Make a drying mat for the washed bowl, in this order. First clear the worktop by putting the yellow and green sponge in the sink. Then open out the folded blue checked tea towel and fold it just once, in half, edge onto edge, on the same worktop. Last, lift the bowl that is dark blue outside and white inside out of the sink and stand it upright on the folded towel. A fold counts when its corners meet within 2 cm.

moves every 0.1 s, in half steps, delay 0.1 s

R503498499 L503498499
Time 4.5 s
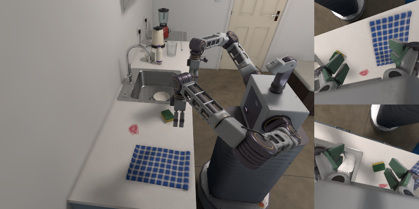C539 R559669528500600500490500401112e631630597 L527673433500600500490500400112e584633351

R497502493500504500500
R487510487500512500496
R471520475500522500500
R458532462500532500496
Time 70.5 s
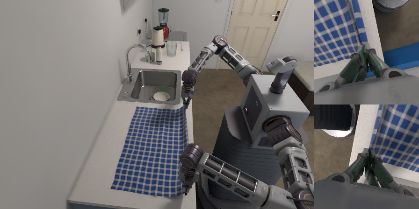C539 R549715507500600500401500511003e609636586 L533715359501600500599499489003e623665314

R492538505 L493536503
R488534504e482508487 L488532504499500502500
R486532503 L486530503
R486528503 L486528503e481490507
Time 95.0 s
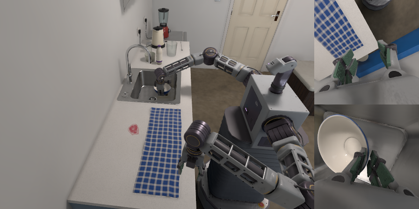C539 R504727576504596528486528405014e599653584 L534680359500600500594500465067e620654316

R501380498
R502384492
R501392468
R502408440
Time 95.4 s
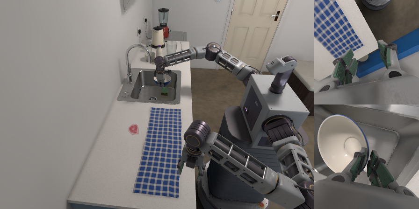C539 R505707574504596528486528405014e601645583 L534680359500600500594500465067e620654316

R504440409e479470459
R505470388e473478453
R504490378e466488449
R503494377e464494445
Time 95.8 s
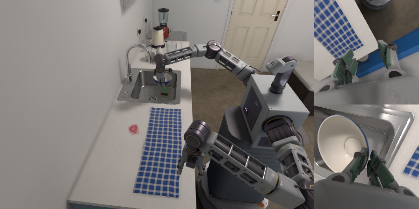C539 R505700549504596528486529405014e596639575 L534680359500600500594500465067e620654316

R506496377e462494439
R504496378e464496436
R504496378502498501500e463498430
R504496378e463502426
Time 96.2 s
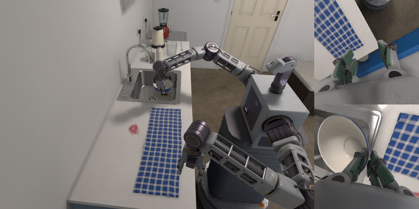C539 R505700523504596529487529405014e589638563 L534680359500600500594500465067e620654316

R506496379e465502420
R506496379e466504414
R504494378e471506409
R506494379e472510405
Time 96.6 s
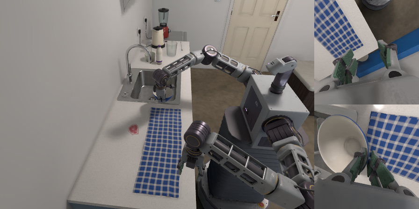C539 R506700500504596529487529405014e583638547 L534680359500600500594500465067e620654316

R506496379e476516401
R506496379e481518394
R506498379e486524386
R504496383e493526381
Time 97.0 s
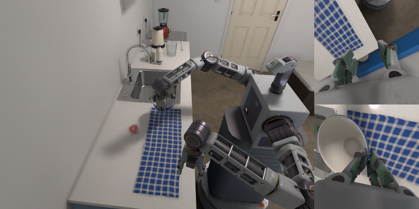C539 R506700475504596529487529405014e579641527 L534680359500600500594500465067e620654316

R506510395
R505522416
R506538445
R504548470
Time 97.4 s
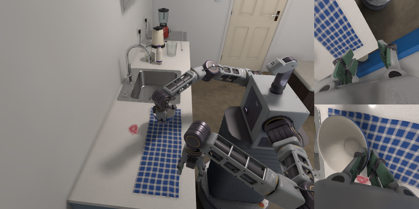C539 R507706454504596529487529405014e579647509 L534680358500600500594500465067e620654316

R502548492
R503540499
R503522502
hold
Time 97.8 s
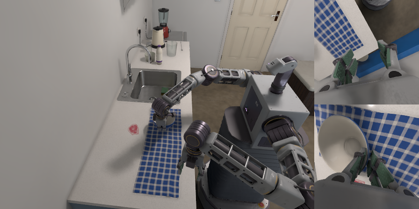C539 R507714454504596528487529405014e578652507 L534680359500600500594500465067e620654316

hold
hold
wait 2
R504494505503500499500
R506494506
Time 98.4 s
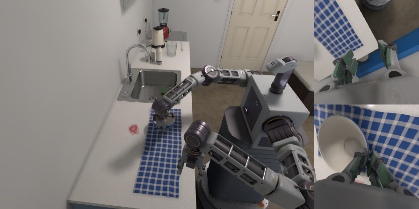C539 R507714454504596529487529405014e578652507 L534680359500600500594500465067e620654316

hold
R504494505502500501500
hold
hold
R503498502
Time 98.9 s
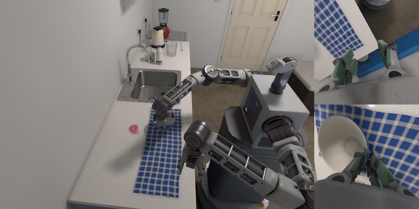C539 R507714454504596529487529405014e578651508 L534680359500600500594500465067e620654316

R503502502
R503504502
R503504502
R505506503
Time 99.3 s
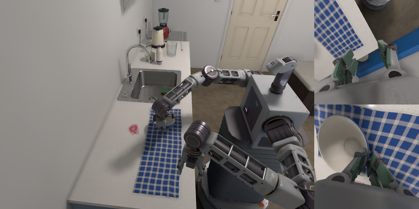C539 R506716454504596529487529405014e578652507 L534680359500600500594500465067e620654316

R505506503
R505506503
R503504502
R503504502
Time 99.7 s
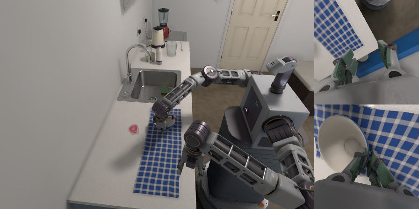C539 R507717454504595529487530405014e578653507 L534680359500600500594500465067e620654316

R504494500
hold
hold
hold
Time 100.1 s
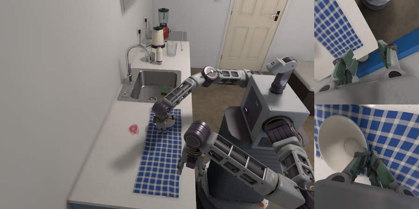C539 R507717454504596529487529405014e578653507 L534680359500600500594500465067e620654316

hold
R505496503
R505498503500500500530
hold
hold
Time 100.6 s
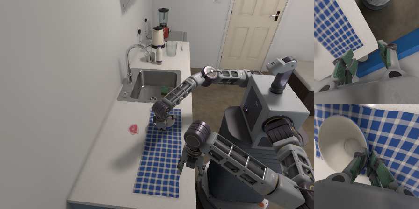C539 R507717454504596529487529405031e578653508 L534680359500600500594500465067e620654316

hold
hold
hold
hold
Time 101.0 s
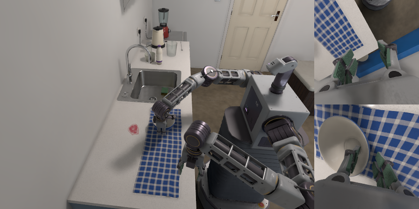C539 R507717454504596529487529405045e578653508 L534680359500600500594500465067e620654316

R503482499497500501500
R502464497
R502442492494500501500
R504430490492500502500
R510420504491502504500
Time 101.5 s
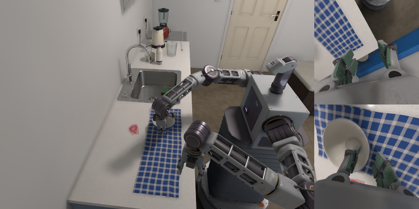C539 R507710452504596526487527404045e579649508 L534680359500600500594500465067e620654316

R522426521492504502504
R533442542492504502500
R541460556492506502500
R546468566493506500503
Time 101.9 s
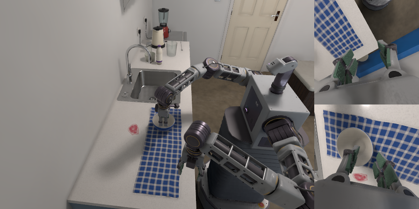C539 R511697457502598521484521403049e580640523 L534680359500600500594500465067e620654316

R552468572493506500500e522458598
R558466581492508502503e537444600
R564464591492508502500e544452607
R568466596493508500503e547472611
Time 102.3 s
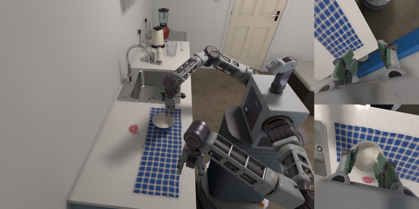C539 R522690472501599515479515403055e587629546 L534680359501600500594500465067e620654316

R569464599493508500500e551482611
R569464599491510499503e559488607
R567464597491510499500
R567466597493508500503
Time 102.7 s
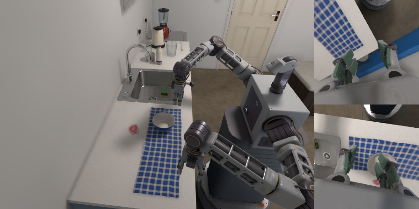C539 R537682495500600508472508404061e601626570 L534680359500600500594500465067e620654316

R568464596493508500500
R568466596493508500500e576514587
R561468587494508499500e573516573
R553472577494508499503e563520558
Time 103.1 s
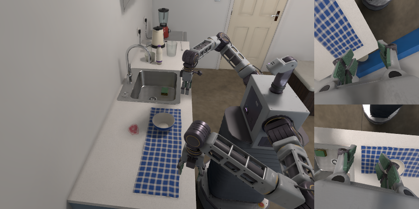C539 R551675514499600502467502406064e617629589 L534679359500600500594500465067e620654316

R540480557495506497500e545520542
R527486540
R514490523
R508496510500500500500
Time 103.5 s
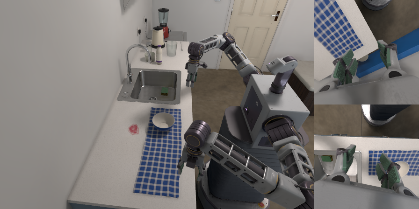C539 R556673522499600500464500407067e625632595 L534679359500600500594500465067e620654316

hold
hold
hold
hold
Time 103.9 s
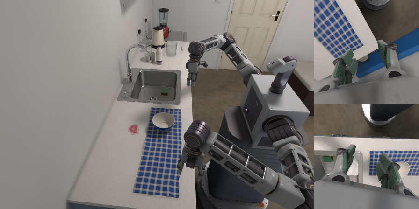C539 R557672522499600500464500407067e625632596 L534680359500600500594500465067e620654316

R502498501
R500498500
hold
hold
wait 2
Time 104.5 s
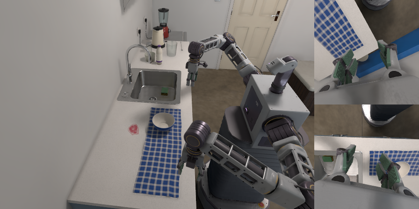C539 R556672522499600500464500407067e625632596 L534680359500600500594500465067e620654316

hold
hold
hold
hold
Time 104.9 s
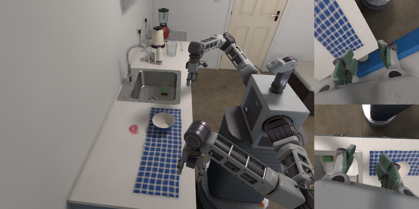C539 R556672522499600500464500407067e625632596 L534680359500600500594500465067e620654316

hold
hold
hold
hold
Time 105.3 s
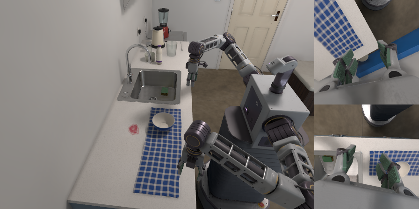C539 R556673522499600500464500407067e625632596 L534680359500600500594500465067e620654316

done
